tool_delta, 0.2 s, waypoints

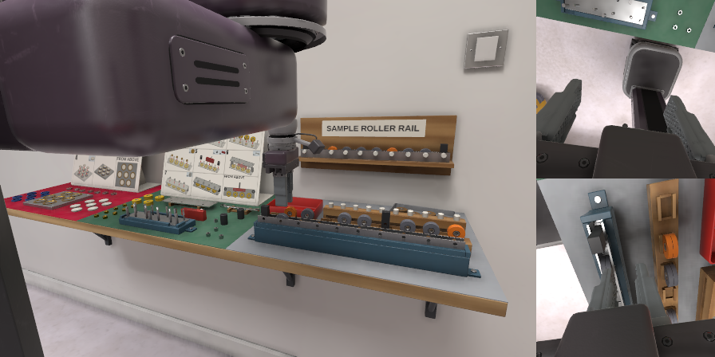R 30 222 694, 0 100 0, 40 0 91, 24. L -306 15 715, 0 100 0, 91 0 -41, 94. Base. Camera 326, -1 24 97, 100 4 0

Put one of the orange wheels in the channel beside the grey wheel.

R504541503500500500500 L501500500500500500500 B500500500
